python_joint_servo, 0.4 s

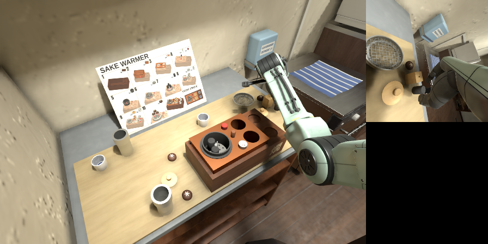R joints 91 29 72 -35 -74 19, -57 -651 76, -37 17 -91, -45 -89 2, 24, tips 20 26 149, 20 86 150, 8 52 89, -13 49 80. Torso joints 749. Base. Camera 391 -29 651, -3 -69 -72, -99 11 -7
arm.servo_j([1.594, 0.505, 1.250, -0.616, -1.290, 0.333])
arm.gripper.move(0.024)
arm.move_thumb(0.020, 0.026, 0.149)
arm.move_index(0.020, 0.086, 0.150)
arm.move_middle(0.008, 0.052, 0.089)
arm.move_ring(-0.013, 0.049, 0.080)
torso.move(0.749)
base.move(0.000, 0.000, 0.000)

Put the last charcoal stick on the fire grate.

arm.servo_j([1.606, 0.493, 1.226, -0.618, -1.250, 0.346])
arm.gripper.move(0.014)
arm.move_thumb(0.019, 0.032, 0.149)
arm.move_index(0.020, 0.076, 0.150)
arm.move_middle(0.008, 0.053, 0.088)
